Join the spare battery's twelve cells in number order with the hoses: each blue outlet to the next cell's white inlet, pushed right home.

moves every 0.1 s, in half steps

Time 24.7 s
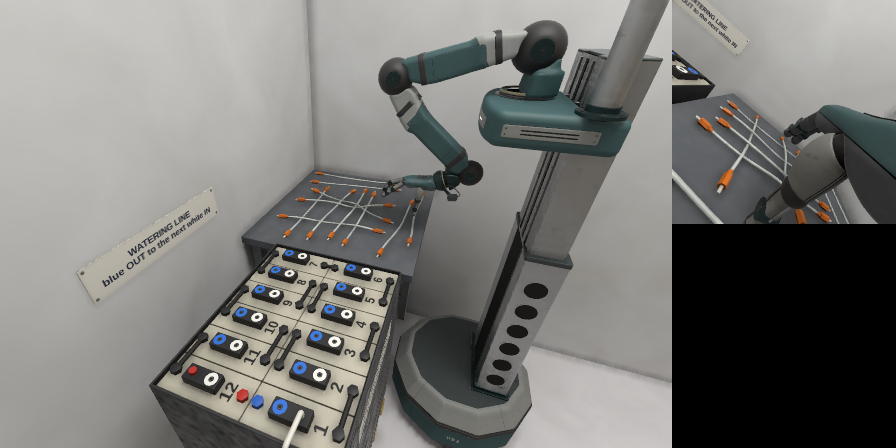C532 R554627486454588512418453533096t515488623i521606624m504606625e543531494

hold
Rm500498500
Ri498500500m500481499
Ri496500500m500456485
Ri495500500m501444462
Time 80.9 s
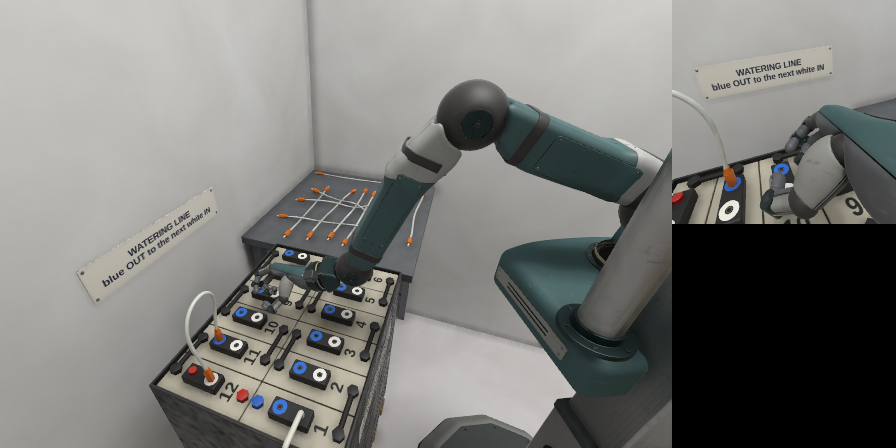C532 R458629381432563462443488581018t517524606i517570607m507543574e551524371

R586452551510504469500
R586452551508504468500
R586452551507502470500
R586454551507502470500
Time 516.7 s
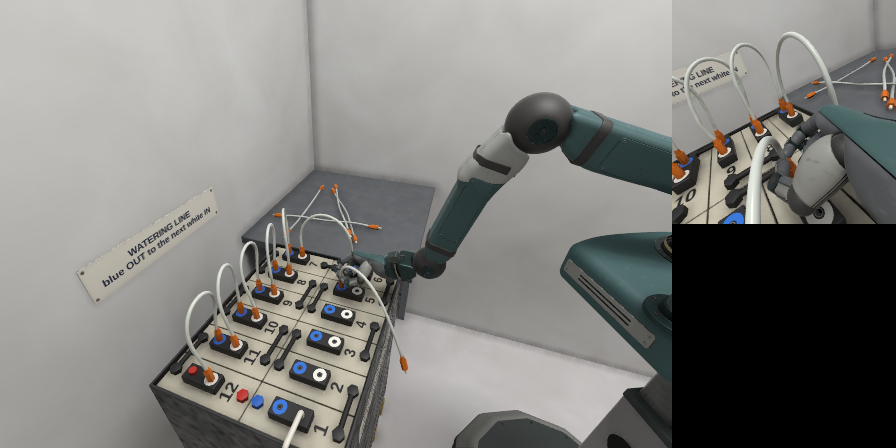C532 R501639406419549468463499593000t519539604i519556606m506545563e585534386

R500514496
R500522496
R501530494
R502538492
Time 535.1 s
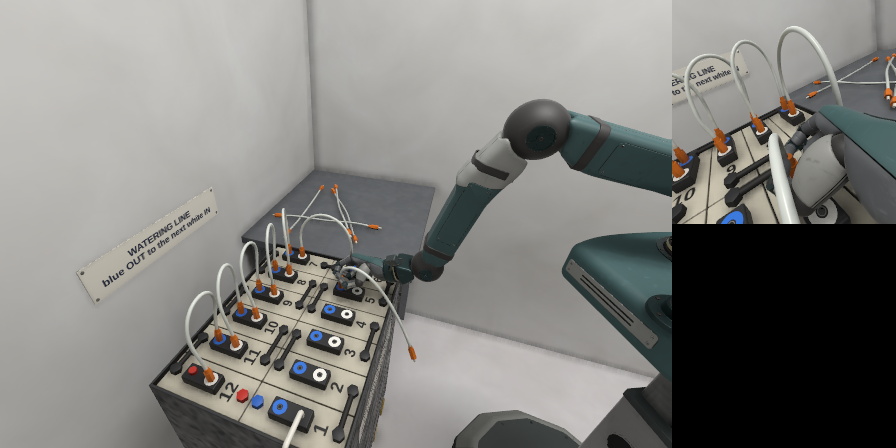C532 R500641405419549468462498593000t520539601i519555603m507545563e584537386

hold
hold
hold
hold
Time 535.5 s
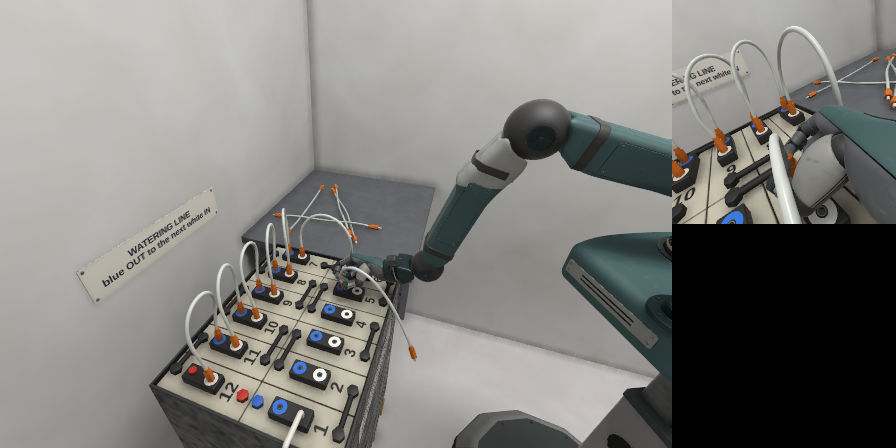C532 R500641405419549468462498593000t520539601i519555603m507545563e584537386

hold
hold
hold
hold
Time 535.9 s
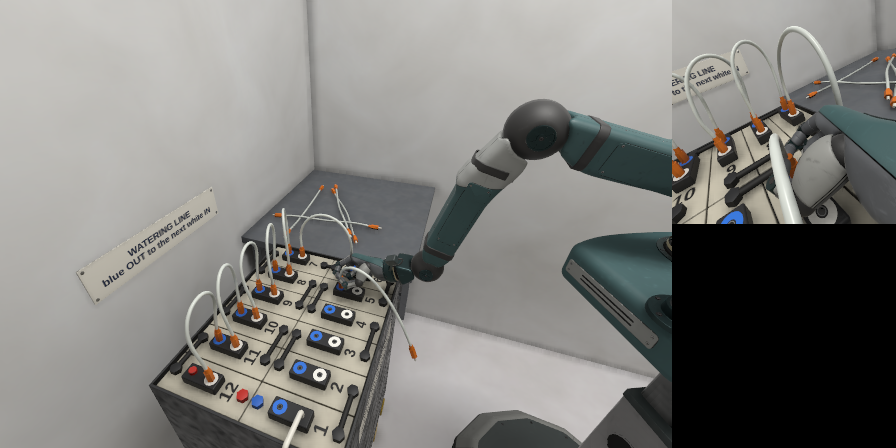C532 R500641405419549468462498593000t520539601i519555603m507545563e584537386

R500522496
R500502500
R498500499
Rt503524486i505478486
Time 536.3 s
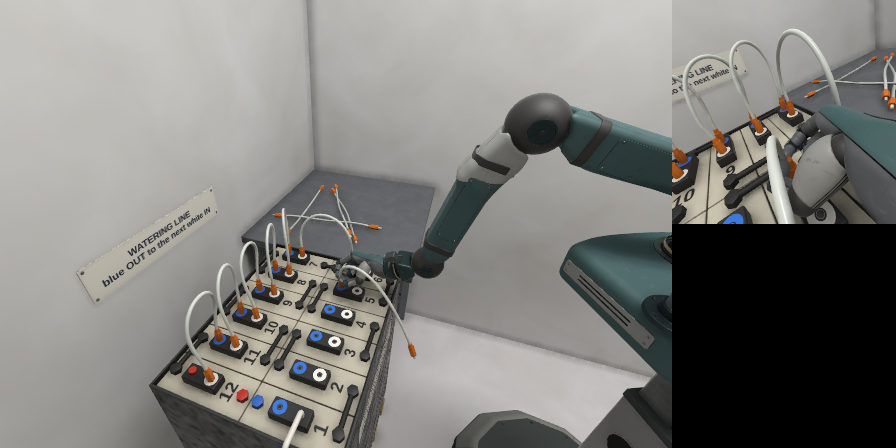C532 R500640406419550468463499593000t519538604i519555606m507545563e585534386

Rt503525485
R496506498i505478484
hold
R500500500500500500500
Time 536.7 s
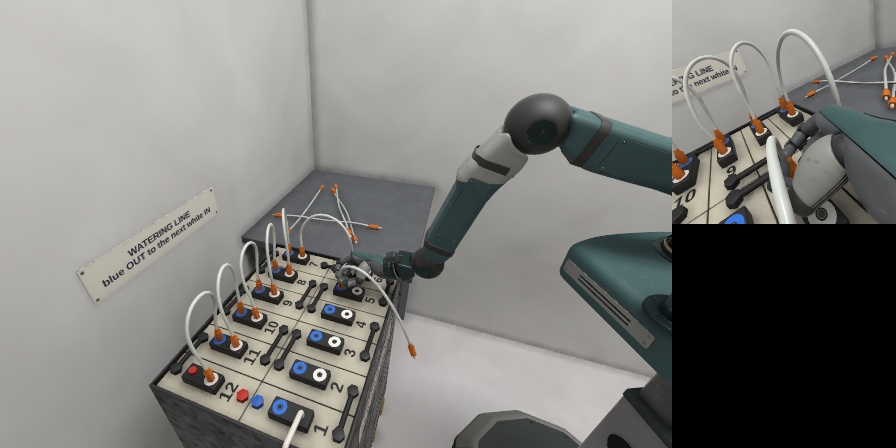C532 R500639406419549468463500593000t519539604i519555606m507545563e585534386

Rt503524484
Ri505477483
R498504499
hold
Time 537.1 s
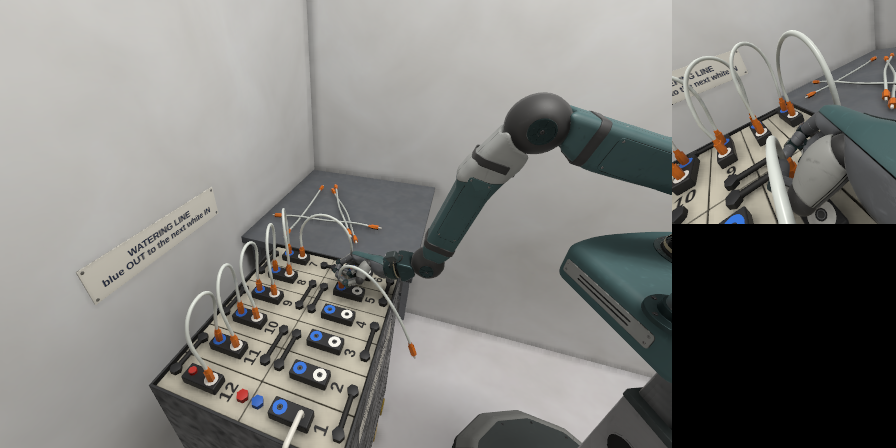C532 R500639406419549468463499593000t519539604i519555607m507545563e585534386

R498506499t502519489i504482488m500499502
R496506498498500499500t500505497i501497496m500499507
R504492500493502496500t499491503i499510501m500499507
R514470503488506493500t498488501i498514501
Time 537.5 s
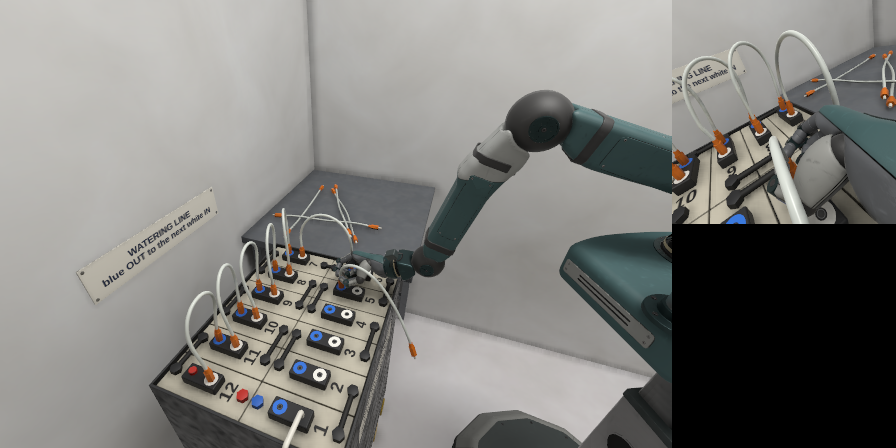C532 R501638406420550467464503593002t518535605i519560606m507544569e585533386

R523438503478510490500t499486503i498514502m500500506
R529414502471514486500t499491501i499507501
R529402497467516485500t500497500i500501500
R526398494467516485500
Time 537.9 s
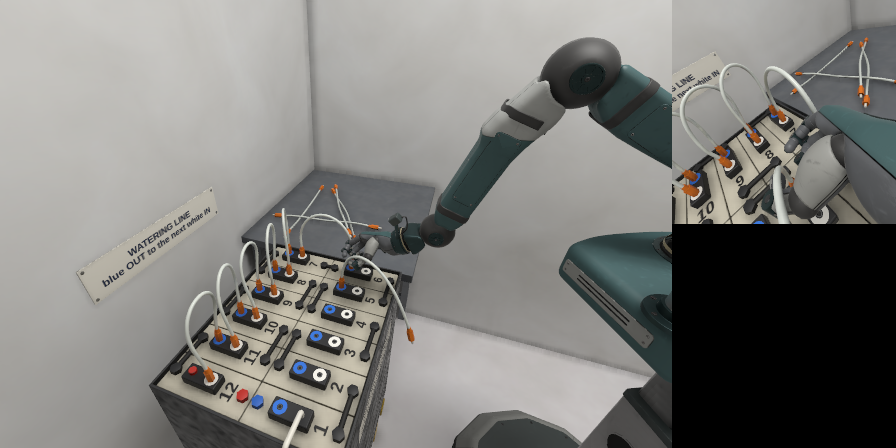C532 R506621406421550465474525593017t516525607i517569608m507544574e593515384

R526396489468516483500
R526394485469516481500
R526394482469516481500
R525396479471518482500t501500500
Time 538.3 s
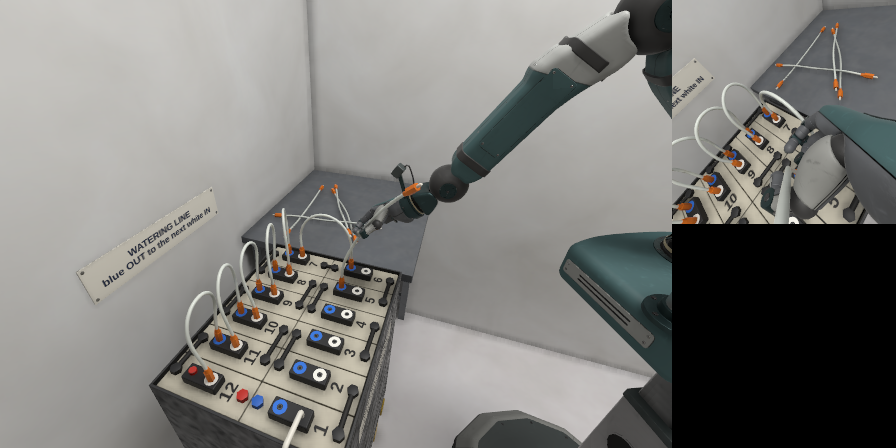C532 R511600403422551463490547588016t517525606i517569608m507544574e608496378

R525398475472518480500
R529400468470518479500
R535404457471518478500
R539412446474518477500
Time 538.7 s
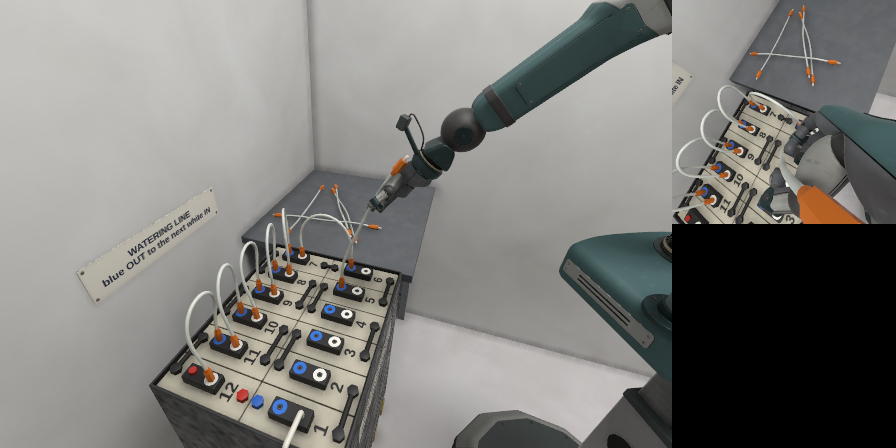C532 R518580396425555463509564577016t518525606i517569608m507544574e624484371

R543450430475516475500
R547496418476514473500
R544544419479514472500
R537574427480516473500
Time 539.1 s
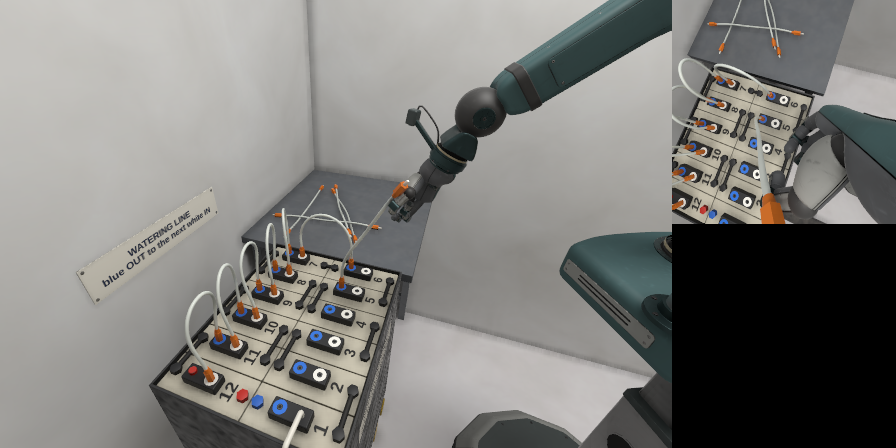C532 R528581381431561462529572563016t518525606i517569608m507544574e631480366

R533594436483518473500
R529600443486518472500
R526600448487518473500
R527600451490520472500
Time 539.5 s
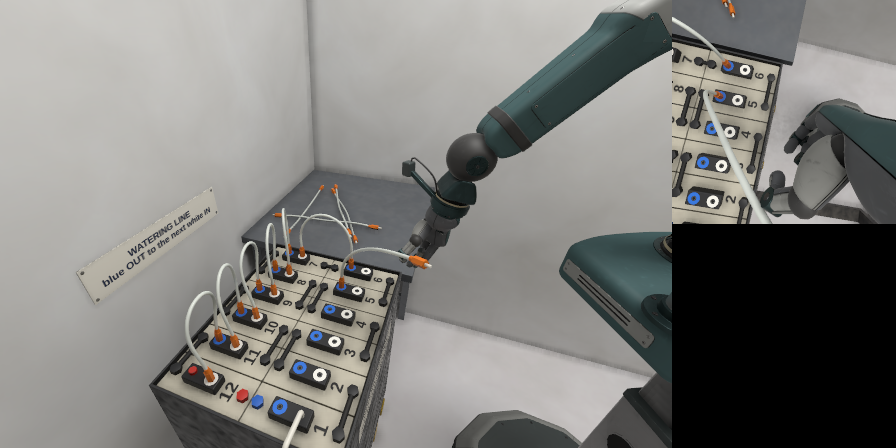C532 R534601370438570464551570551016t518525606i517569608m507544574e621485364

R528594453492520473500
R528586456495518475500
R528566461498512478500
R524546468500508484500
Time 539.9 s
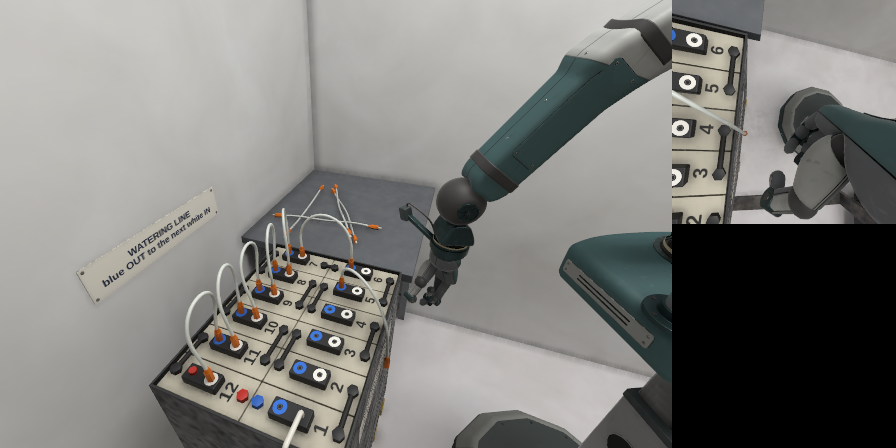C532 R540617362447579469567561542016t518525606i517569608m507544574e610492361

R516524479
hold
R503500499500500500500
hold
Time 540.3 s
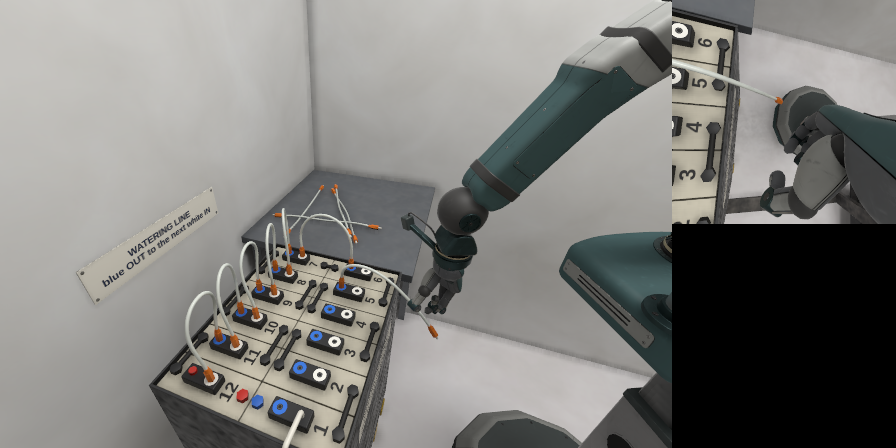C532 R541619360449580469569560541016t518525606i517569608m507544574e608493360

hold
R506514510501492503500
R515530519500484504500
R525544529501474510500
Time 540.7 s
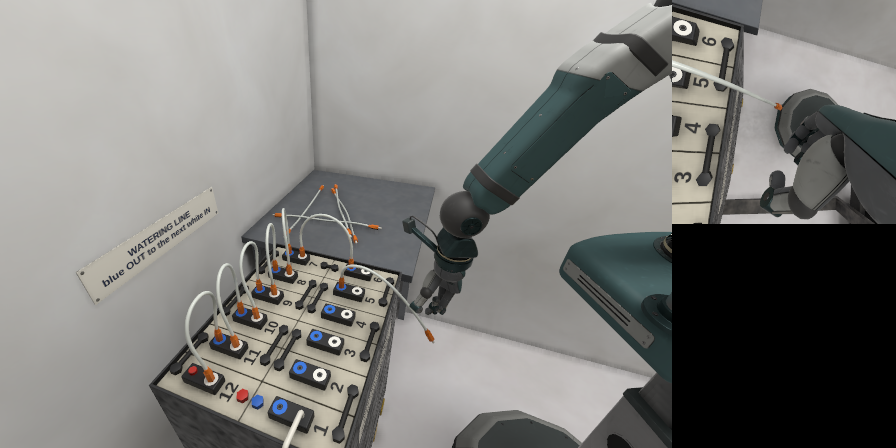C532 R543623362449579465564561546016t518525606i517569608m507544574e607494361

R529552534502468513500
R532556538504464514500
R532556538505462512500
R534556539507462513500
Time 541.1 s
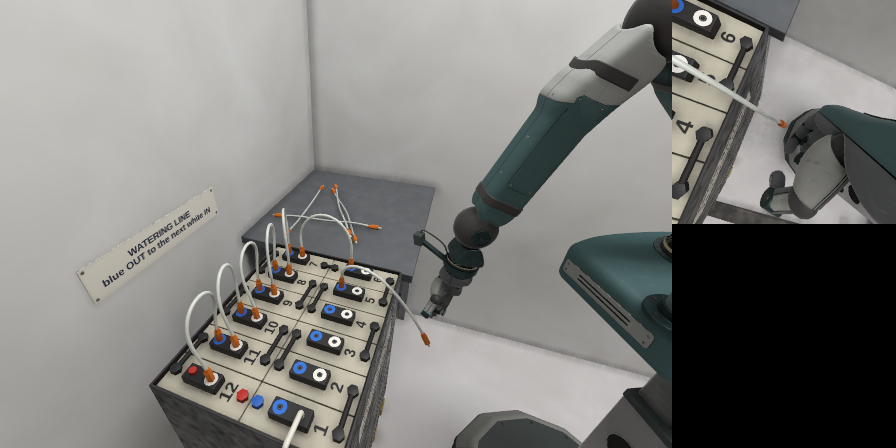C532 R550635369453576455544565562016t518525606i517569608m507544574e604497366

R533556540509464512500
R533554540509466512500
R533556540512464511500
R534556539512464511500
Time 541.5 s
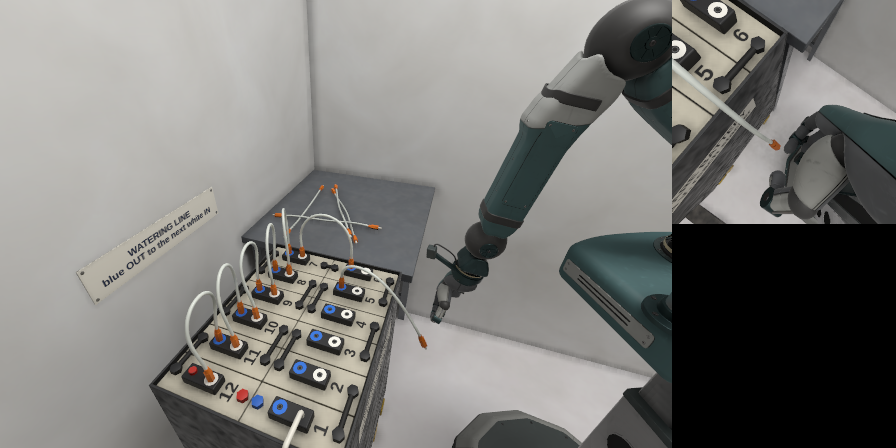C532 R557646376459576449521562576016t518525606i517569608m507544574e599503373

R534556539515466510500
R532554538515466510500
R530556537516466509500
R527556535519466508500
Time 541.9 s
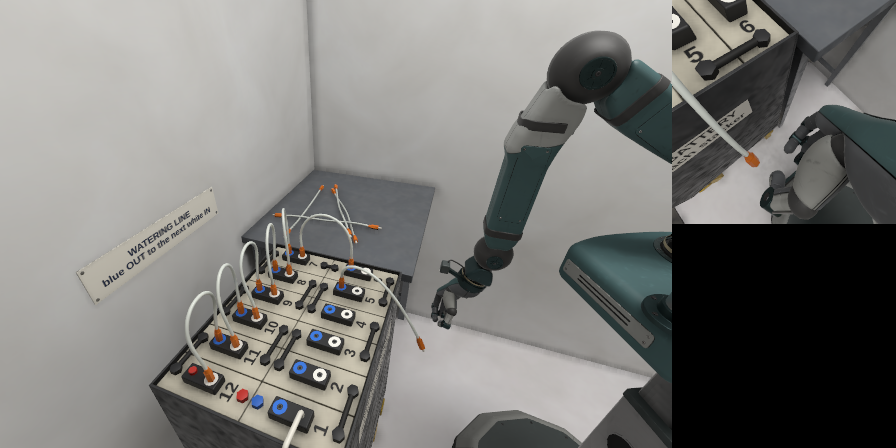C532 R563658383467579448497554584016t518525606i517569608m507544574e594513382

R524554531519466508500
R517548523518470505500
R510542515514476503500
R502530505510482503500
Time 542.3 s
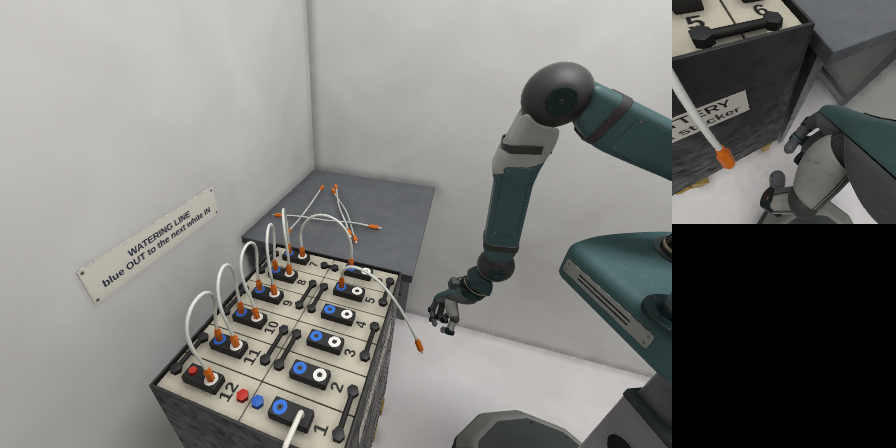C532 R566668387474583451478544587016t518525606i517569608m507544574e590523388

R497518501506488501500
hold
R500502500502498501500
hold
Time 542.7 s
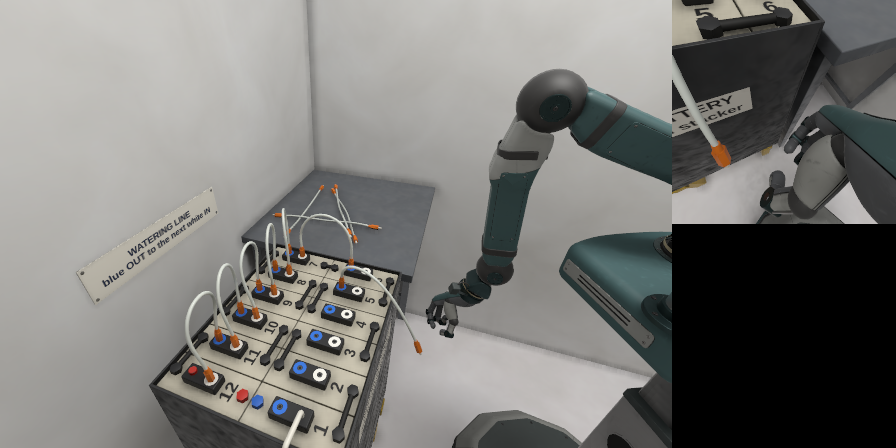C532 R566669387476584452474542587016t518525606i517569608m507544574e589526388

R500500500500500500500
hold
hold
hold
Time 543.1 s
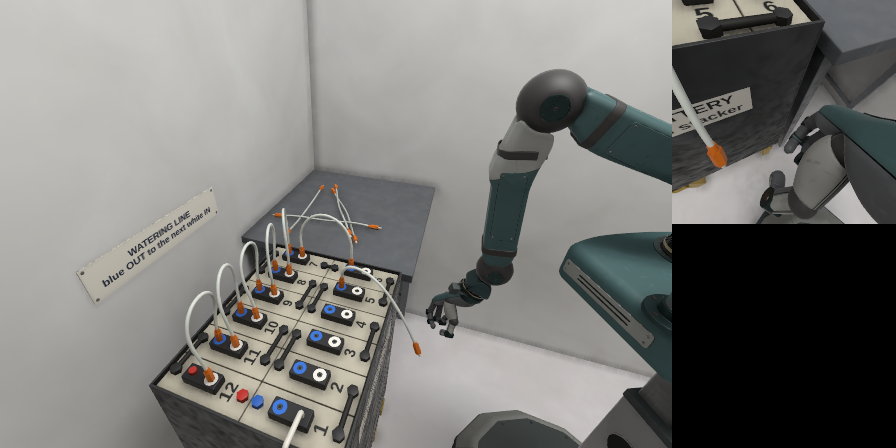C532 R566669387476584452474542587016t518525606i517569608m507544574e589526388

hold
hold
hold
hold
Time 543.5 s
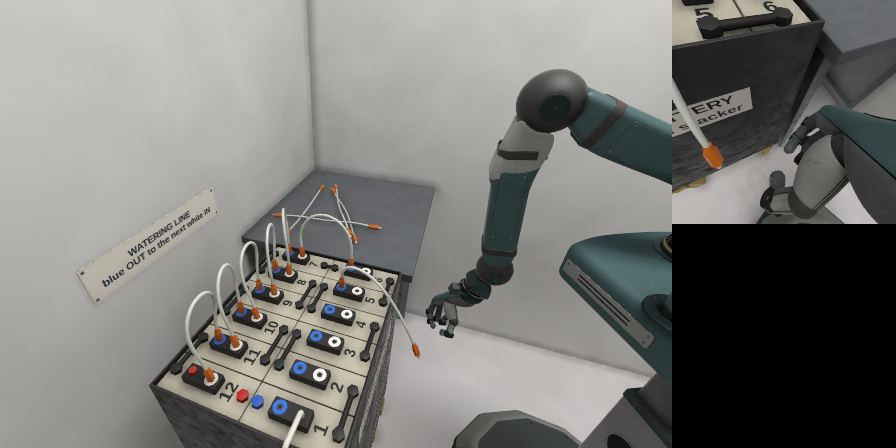C532 R566669387476584452474542587016t518525606i517569608m507544574e589526388

hold
hold
hold
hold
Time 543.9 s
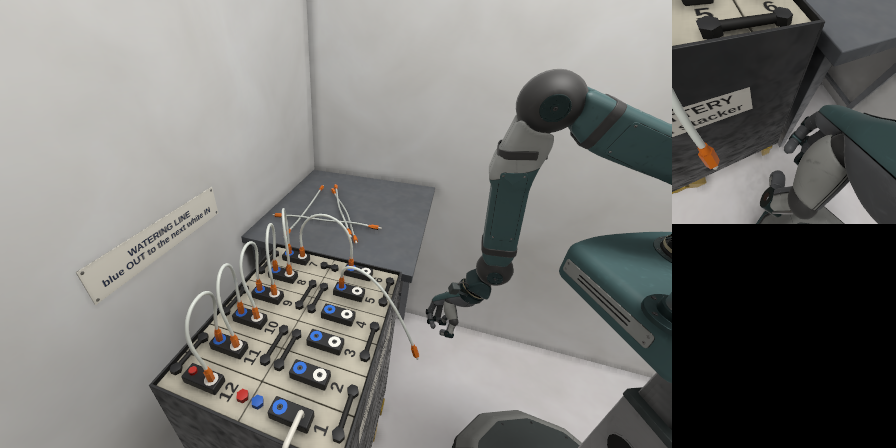C532 R566669387476584452474542587016t518525606i517569608m507544574e589526388

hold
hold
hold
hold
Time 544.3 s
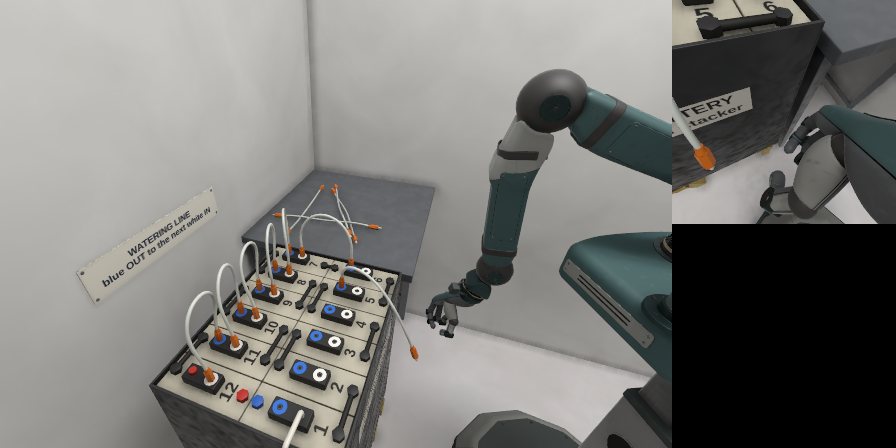C532 R566669387476584452474542587016t518525606i517569608m507544574e589526388

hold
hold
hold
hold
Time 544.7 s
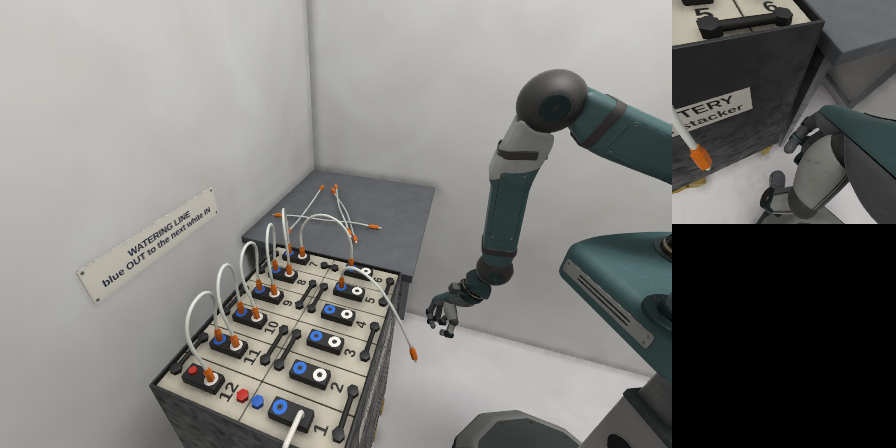C532 R566669387476584452474542587016t518525606i517569608m507544574e589526388

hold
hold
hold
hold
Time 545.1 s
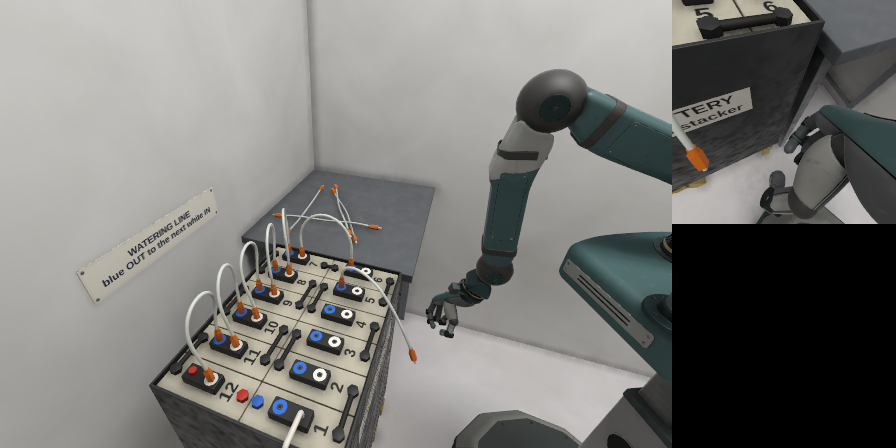C532 R566669387476584452474542587016t518525606i517569608m507544574e589526388

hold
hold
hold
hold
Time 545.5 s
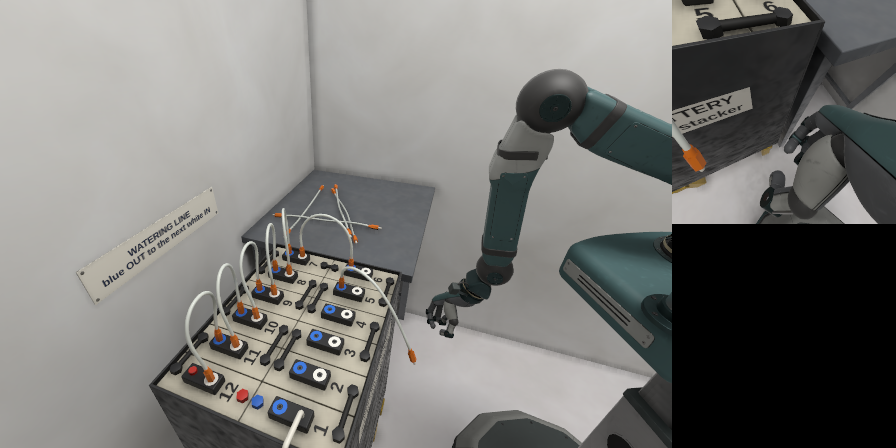C532 R566669387476584452474542587016t518525606i517569608m507544574e589526388

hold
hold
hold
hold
